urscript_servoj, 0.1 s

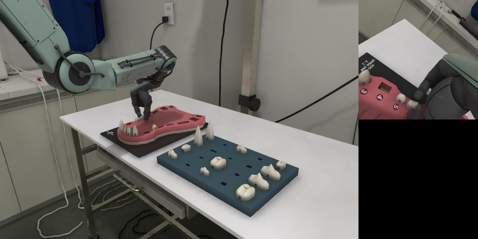R joints -18 22 71 37 -89 -83, 543 279 823, 0 0 -100, -19 98 0, 10, tips 20 35 149, 21 77 150, 8 51 84, -13 49 75. Torso joints 717. Camera 138 -660 1209, 48 79 -38, 85 -53 -3
servoj([-0.3099, 0.3881, 1.2418, 0.6400, -1.5500, -1.4404])
rq_move(233)
set_thumb([0.020, 0.035, 0.149])
set_index([0.021, 0.077, 0.150])
set_middle([0.008, 0.051, 0.084])
set_ring([-0.013, 0.049, 0.075])
set_torso([0.717])

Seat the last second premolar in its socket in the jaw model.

servoj([-0.3032, 0.3753, 1.3196, 0.6387, -1.5924, -1.3900])
rq_move(235)
set_thumb([0.020, 0.036, 0.149])
set_index([0.020, 0.077, 0.150])
set_middle([0.008, 0.051, 0.086])
set_ring([-0.013, 0.048, 0.079])
